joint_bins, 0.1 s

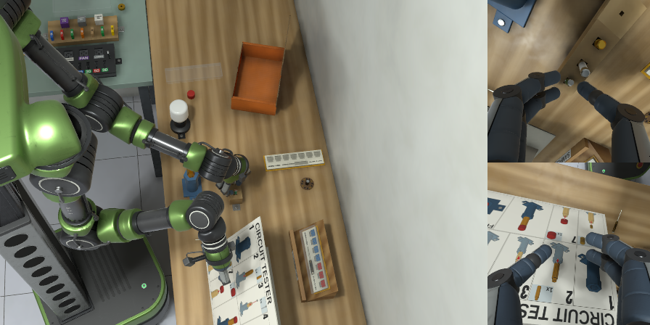R joints 30 -11 132 145 99 50, 321 -431 1097, 0 0 -100, 5 100 0, 42, tips 0 -30 145, 12 29 147, -12 29 146. L joints -49 27 56 -38 -65 -110, 503 -177 930, 0 1 -100, 98 18 0, 20, tips 0 19 145, 12 -18 147, -12 -18 147. Torso joints 808. Camera 96 -885 2705, 24 38 -89, 89 -46 4

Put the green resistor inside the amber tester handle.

128 128 128 128 128 128 84 128 128 128 128 128 128 128 128 128 128 129 124 127 131 130 40 128 128 128 128 128 128 128 128 128 128
